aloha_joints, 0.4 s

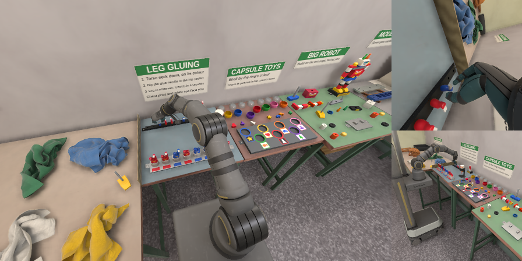R joints -5 53 7 63 44 42 -120, 653 187 848, 47 0 -88, 0 100 0, 12, tips 13 22 105, 13 57 106, 5 36 62. Torso joints 471. Base. Head -15 48. Camera 16 138 1442, 64 -17 -74, -26 -97 0
[-0.079, 0.923, 0.131, 1.102, 0.768, 0.729, -2.098, 0.15, 0.013, 0.022, 0.105, 0.013, 0.057, 0.106, 0.005, 0.036, 0.062, 0.471, 0.000, 0.000, 0.000, -0.264, 0.839]

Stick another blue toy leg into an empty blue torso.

[-0.075, 0.931, 0.136, 1.105, 0.771, 0.721, -2.109, 0.15, 0.013, 0.022, 0.105, 0.013, 0.057, 0.106, 0.005, 0.036, 0.062, 0.471, 0.000, 0.000, 0.000, -0.263, 0.839]
